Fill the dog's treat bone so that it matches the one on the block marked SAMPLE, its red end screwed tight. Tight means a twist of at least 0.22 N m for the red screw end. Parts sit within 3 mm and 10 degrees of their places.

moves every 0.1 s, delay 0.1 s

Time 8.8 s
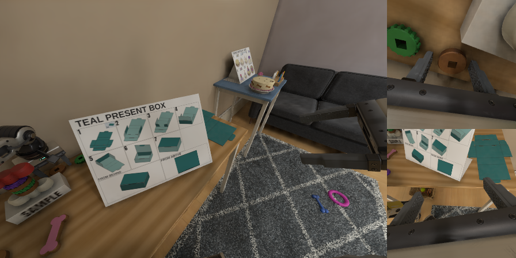C540 R555548302431556546547486587110e612577242 L357620328486599509447500415064e380559253

L500500500500500500490
L500500500500500500490
L500500500500500500490
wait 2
L500499500
L500498500
L500485500500499500500
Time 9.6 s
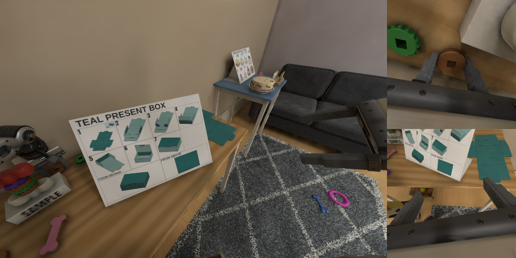C540 R555548302431556546547486587110e612577242 L357620328486599509447500415048e380559253

L501465500501498500500
L499450496503496500500
L495445491506494500500e487485482
L492445487507491499500
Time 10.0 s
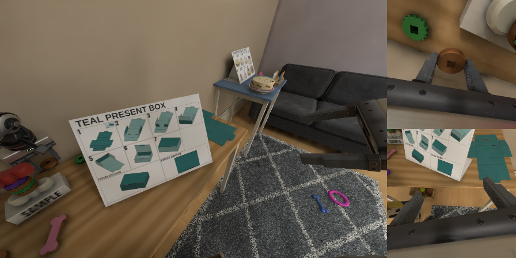C540 R555548302431556546547486587110e612577242 L357604327485598512451503413048e378555251

L491445485508490499500
L493446483508489499500
L498448478507488499500
L507455471505487499500
